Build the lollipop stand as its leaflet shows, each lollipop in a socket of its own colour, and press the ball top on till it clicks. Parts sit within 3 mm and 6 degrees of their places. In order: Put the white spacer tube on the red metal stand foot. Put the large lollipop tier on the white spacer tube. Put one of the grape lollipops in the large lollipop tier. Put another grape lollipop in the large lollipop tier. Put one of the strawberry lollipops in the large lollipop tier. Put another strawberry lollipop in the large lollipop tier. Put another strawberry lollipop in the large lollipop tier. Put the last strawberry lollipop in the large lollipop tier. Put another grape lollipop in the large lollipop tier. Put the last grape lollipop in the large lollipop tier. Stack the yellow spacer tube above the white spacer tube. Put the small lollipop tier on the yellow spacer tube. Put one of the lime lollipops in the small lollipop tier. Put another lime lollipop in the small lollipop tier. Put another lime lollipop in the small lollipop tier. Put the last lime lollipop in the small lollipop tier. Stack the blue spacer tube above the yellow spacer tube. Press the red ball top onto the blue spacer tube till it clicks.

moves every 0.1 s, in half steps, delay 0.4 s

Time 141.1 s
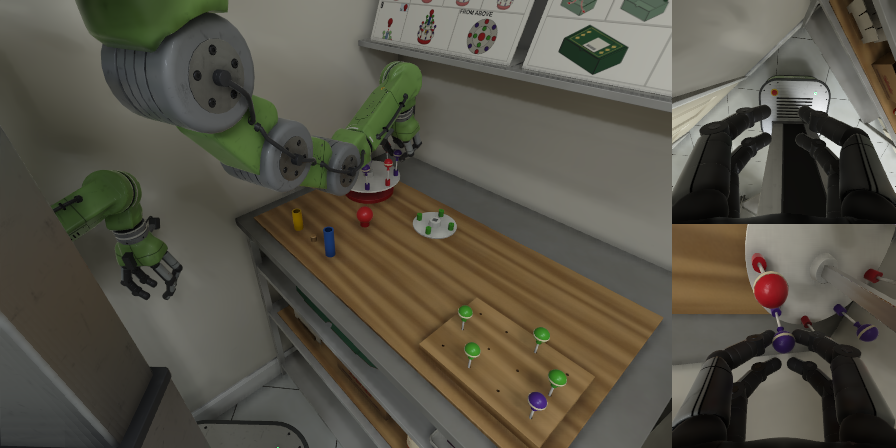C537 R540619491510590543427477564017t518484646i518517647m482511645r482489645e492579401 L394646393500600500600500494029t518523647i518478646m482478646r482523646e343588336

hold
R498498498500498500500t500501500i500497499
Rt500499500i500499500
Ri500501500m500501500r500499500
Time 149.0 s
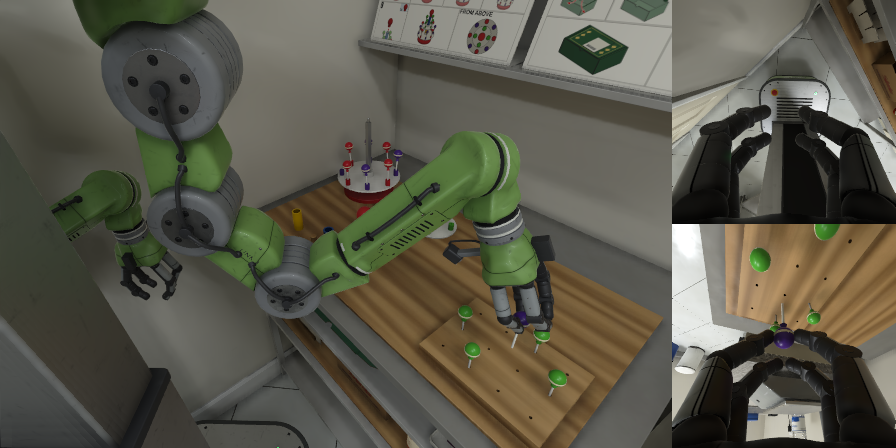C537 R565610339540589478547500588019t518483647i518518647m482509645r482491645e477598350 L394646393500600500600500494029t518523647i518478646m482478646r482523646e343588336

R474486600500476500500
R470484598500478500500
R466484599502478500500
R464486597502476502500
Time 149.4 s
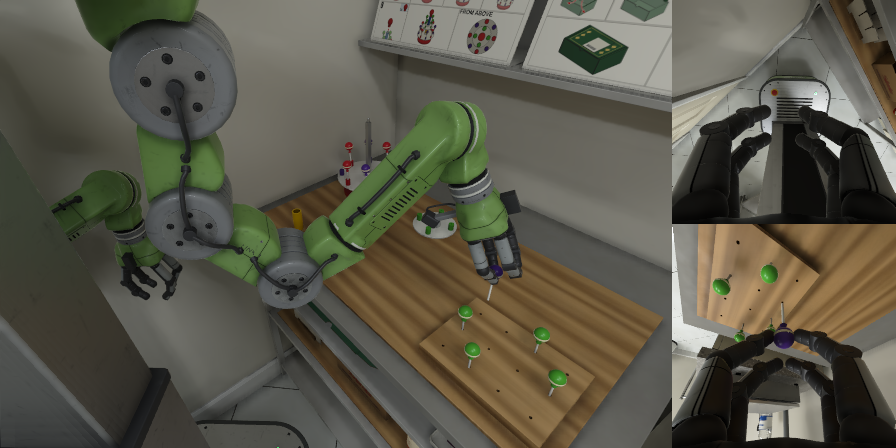C537 R562607362543589486531500595019t518483647i518518647m482509645r482491645e476597354 L394646393500600500600500494029t518523647i518478646m482478646r482523646e343588336

R461486595502476502500
R457484594502476500500
R455484592500476500500
R453484591500478500500
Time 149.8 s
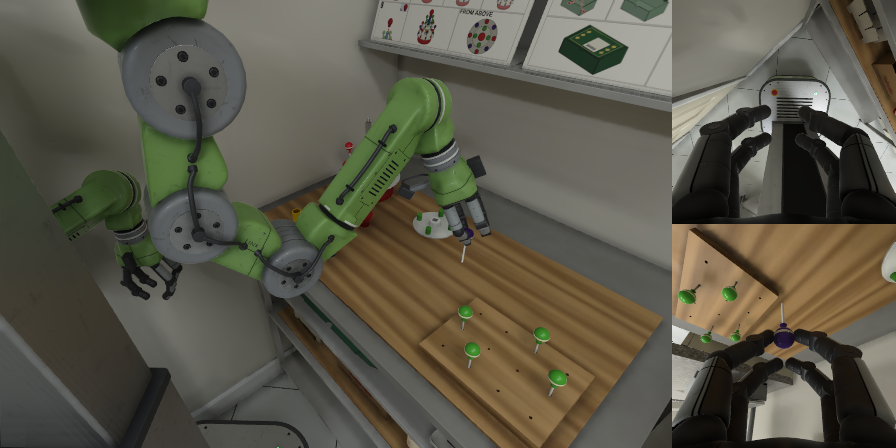C537 R556604384545589493515500599019t518483647i518518647m482509645r482491645e475596358 L394646393500600500600500494029t518523647i518478646m482478646r482523646e343588336

R453484591502478502500
R451484591502476502500
R451484591502476500500
R451484591502476500500
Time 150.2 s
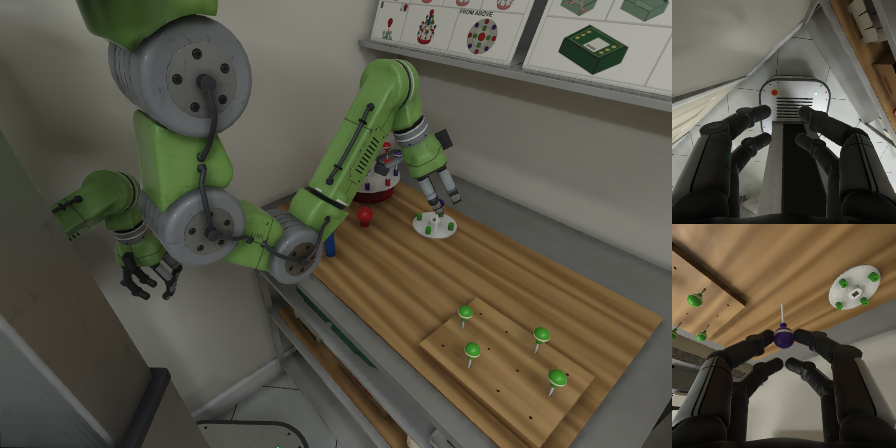C537 R547601404546589500498501600019t518483647i518518647m482509645r482491645e474594363 L394646393500600500600500494029t518523647i518478646m482478646r482523646e343588336

R453484591502476500500
R453484591502476502500
R451484591500476502500
R451484591500476500500
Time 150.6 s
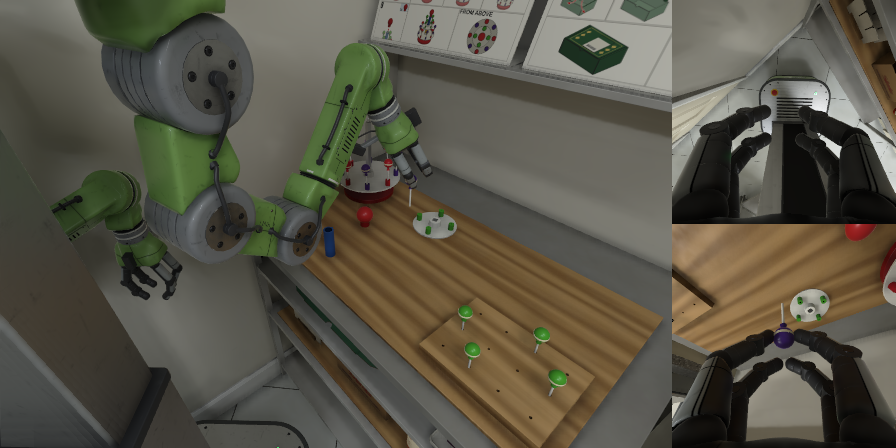C537 R535597427545589509479501598019t518483647i518518647m482509645r482491645e474591372 L394646393500600500600500494029t518523647i518478646m482478646r482523646e343588336

R451484589502478500500
R451484589502478500500
R451484591502476502500
R451484589502476500500
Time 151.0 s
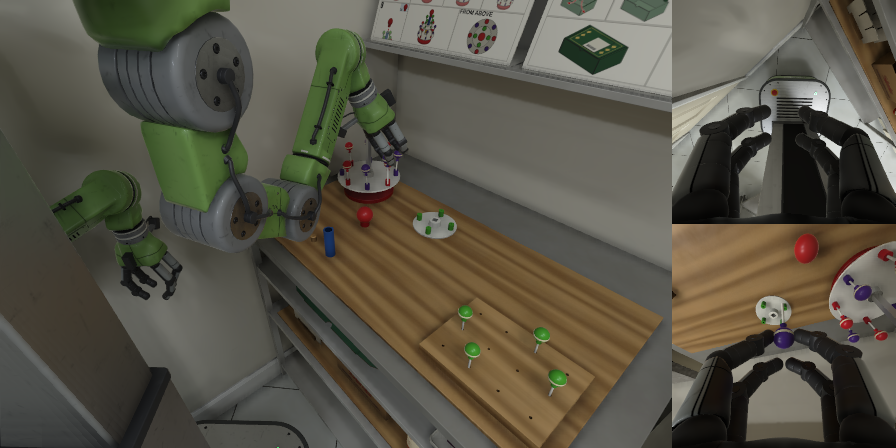C537 R526595445542589515464501593019t518483647i518518647m482509645r482491645e474588380 L394646393500600500600500494029t518523647i518478646m482478646r482523646e343588336

R451490589502476500500
R451498589502476500500
R454508584502478502500
R459518576502480502500
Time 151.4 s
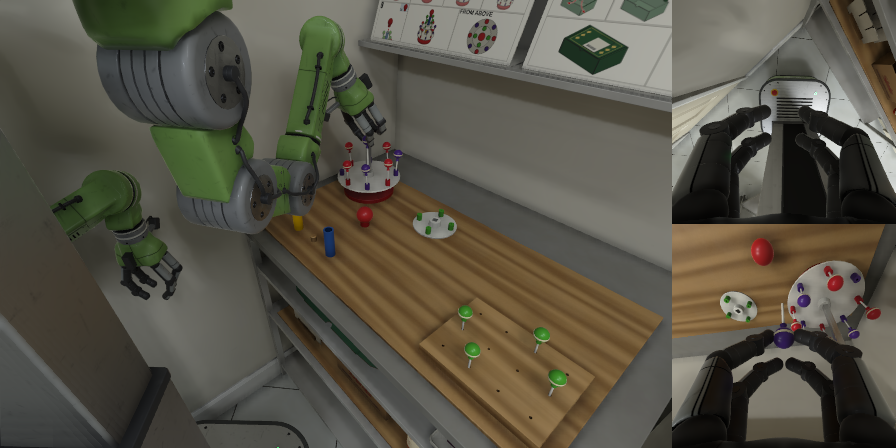C537 R515592465539589522449501586019t518483647i518518647m482509645r482491645e473584392 L394646393500600500600500494029t518523647i518478646m482478646r482522646e343588336

R466532565504480500500
R470546552504480500500
R480558537502482502500
R487566524502484502500
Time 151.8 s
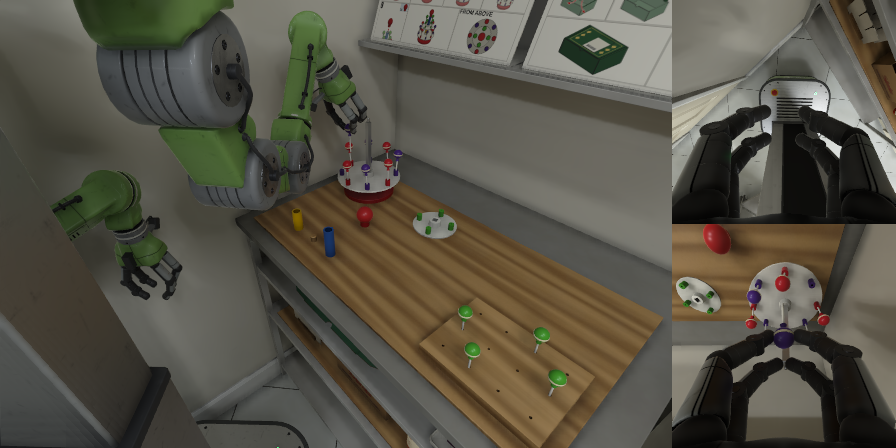C537 R505593484535589528436501577019t518483647i518518647m482509645r482491645e470580403 L394646393500600500600500494029t518523647i518478646m482478646r482522646e343588336

R495558509502488500500
R500544500502492500500
R502524498
hold
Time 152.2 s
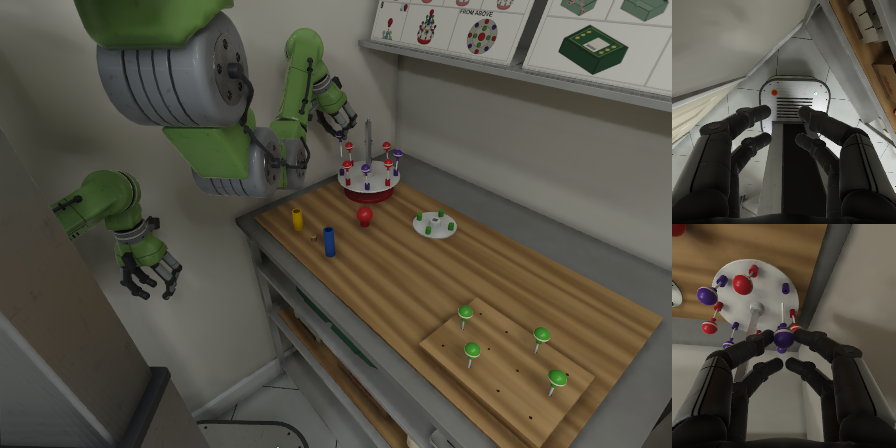C537 R499603495531589532426501568019t518483647i518518647m482509645r482491645e468580406 L394646393500600500600500494029t518523647i518478646m482478646r482522646e343588336

hold
hold
hold
hold
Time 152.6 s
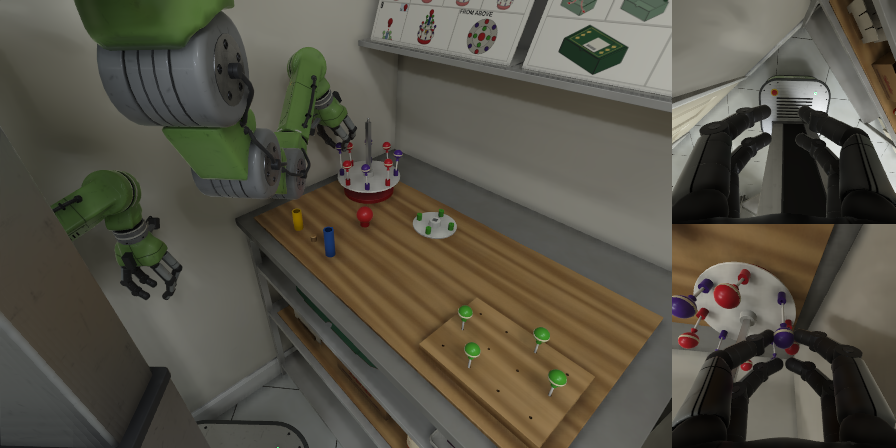C537 R499611496529589534423500564019t518483647i518518647m482509645r482491645e468584404 L394646393500600500600500494029t518523647i518478646m482478646r482522646e343588336

hold
R501498496
R501498494
hold
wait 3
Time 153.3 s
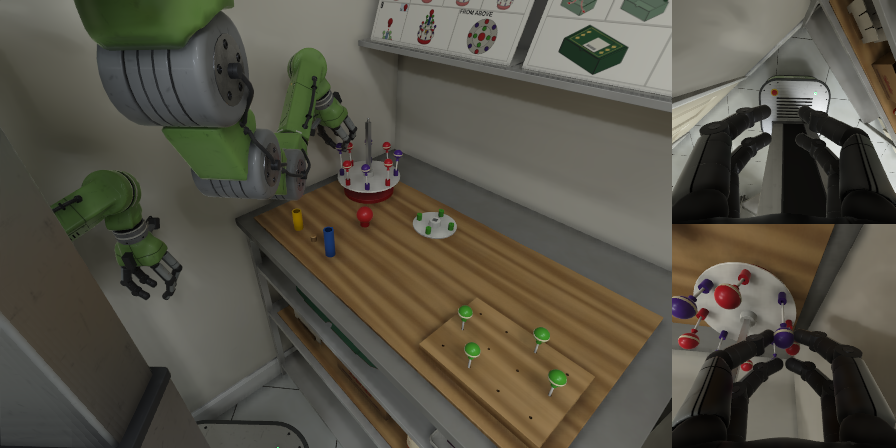C537 R499611496529589535423500564019t518483647i518518647m482509645r482491645e468584403 L394646393500600500600500494029t518523647i518478646m482478646r482522646e343588336

R500502500
R500504500
R500506498
R500506498
R500508498502500498500
R498508498
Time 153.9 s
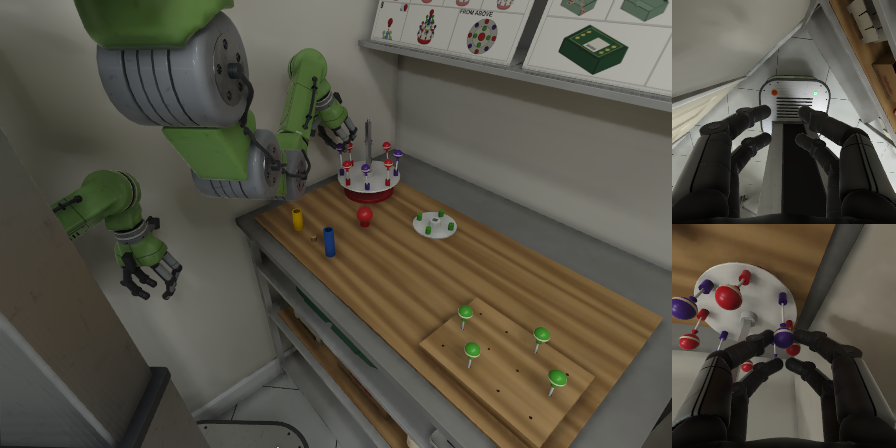C537 R499612496529589535423500564019t518483647i518518647m482509645r482491645e468584403 L394646393500600500600500494029t518523647i518478646m482478646r482523646e343588336

R498510498
R498510498502500498500
R498510498
R498510498
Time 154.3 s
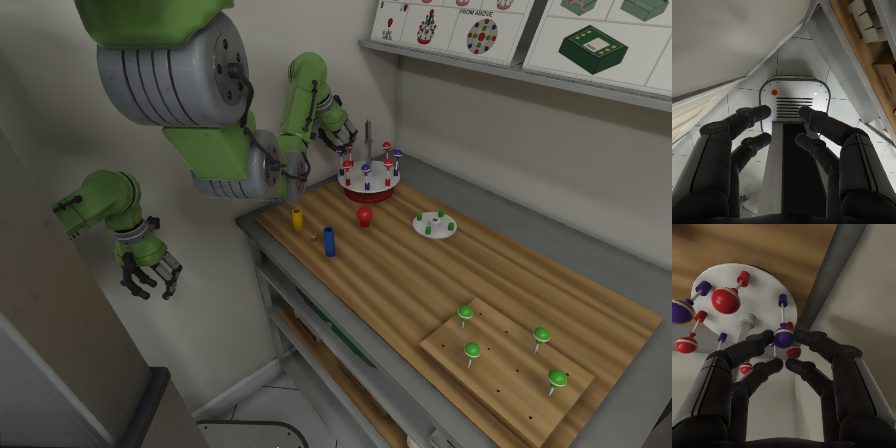C537 R499614496530589535423500564019t518483647i518518647m482509645r482491645e468585403 L394646393500600500600500494029t518523647i518478646m482478646r482522646e343588336

R500506498500500498500
R500502498
hold
hold
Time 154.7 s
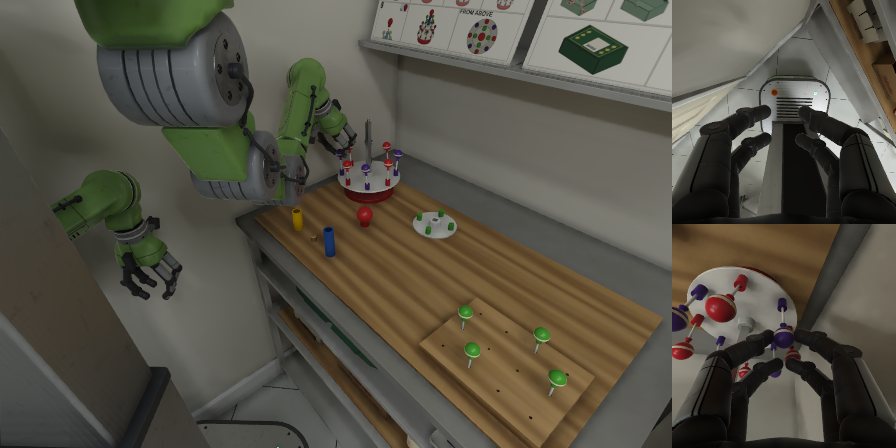C537 R499616496531588536423501564019t518483647i518518647m482509645r482491645e467586402 L394646393500600500600500494029t518523647i518478646m482478646r482523646e343588336

hold
R500498498500498500500t500504499i500494499
Rt500501500i500498500
Rt500499500i500501500m500501500r500499500
R500494498t500499500i500501500m500502500r500498500
R498478496t500498499i500502499m500503500r500497500
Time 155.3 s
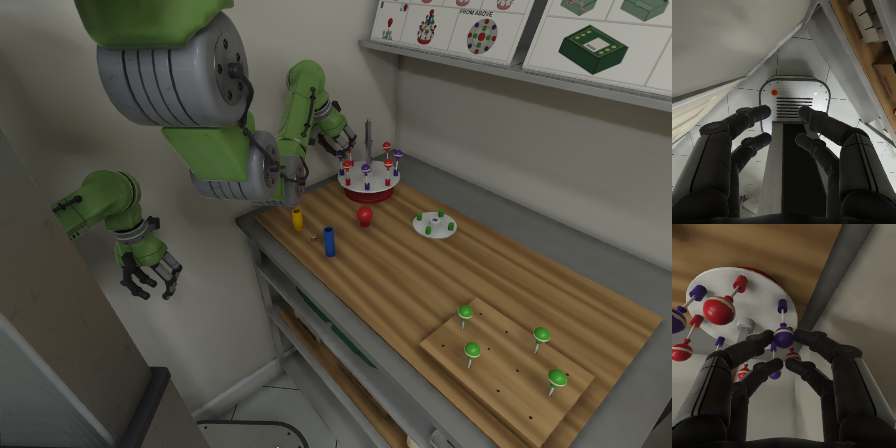C537 R499617496531588535423502564019t518483647i518518647m482509645r482491645e467586402 L394646393500600500600500494029t518523647i518478646m482478646r482523646e343588336

R495462491502498500500t500498499i500503499m500503500r500497500
R480466468504494500500t500494500i500506500m500509501r500491501
R465480442504488500500t500492500i500508500m500514501r500486501
R452498423504484498500t500494500i500505500m500513501r500487501
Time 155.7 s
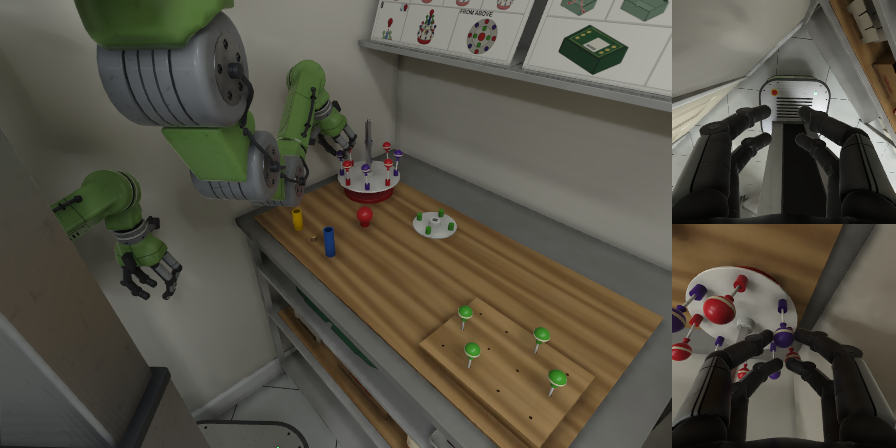C537 R499617496531588536423502563022t518482647i518519647m482509645r482490645e467586402 L394646393500600500600500494029t518523647i518478646m482478646r482523646e343588336

R445510414504484498500m500509501r500491501
R442522408504484498500
R443526410506482497500
R443530412506482497500
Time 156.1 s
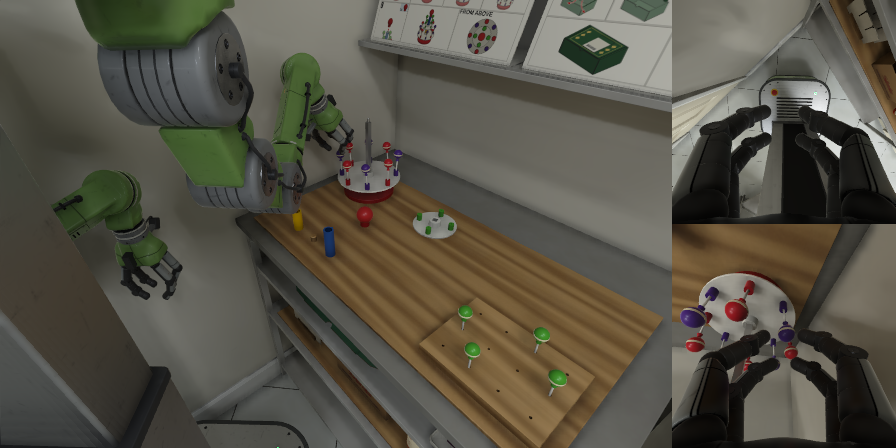C537 R493610488529587540419500558035t518475647i518526647m482520645r482480646e464592392 L394646393500600500600500494029t518523647i518478646m482478646r482522646e343588336

R445532412504482498500
R449536416504482498500
R454538425504484498500
R465538446504488500500
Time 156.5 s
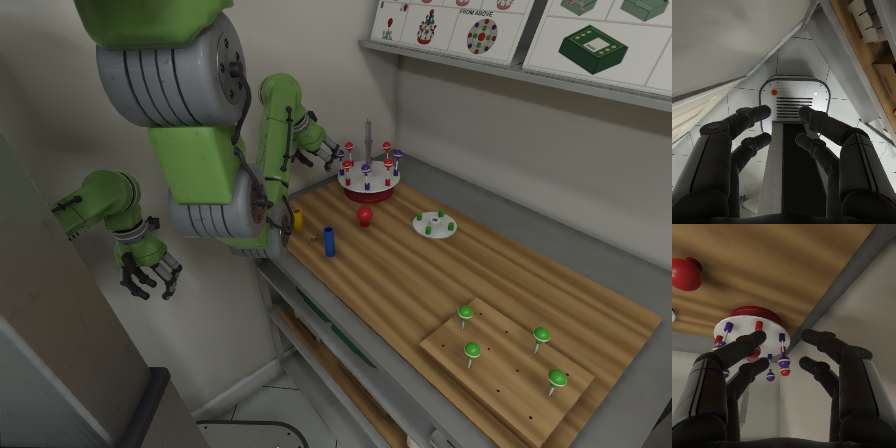C537 R481615469526584547412500548038t518473647i518527647m482526646r482474646e460601370 L394646393500600500600500494029t518523647i518478646m482478646r482523646e343588336

R478532466502492500500
R490520483500494500500
hold
hold
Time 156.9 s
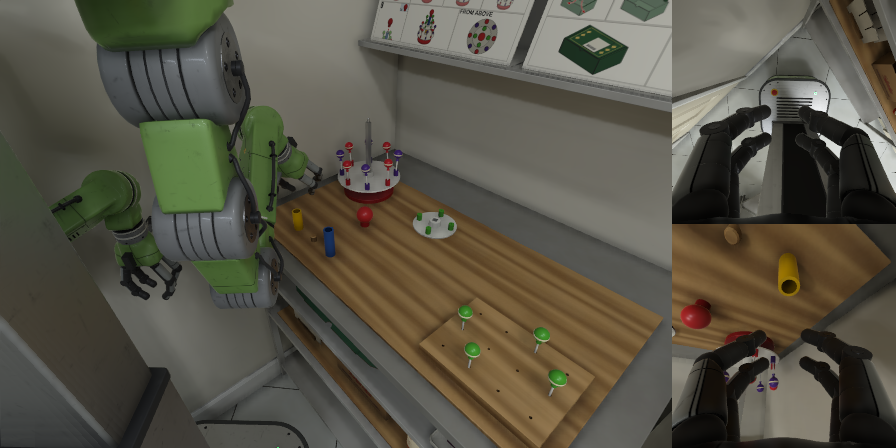C537 R471621454522582552407501538038t518473647i518527647m482526646r482474646e458604353 L394646393500600500600500494029t518523647i518478646m482478646r482523646e343588336

hold
hold
R500522500
R498544502
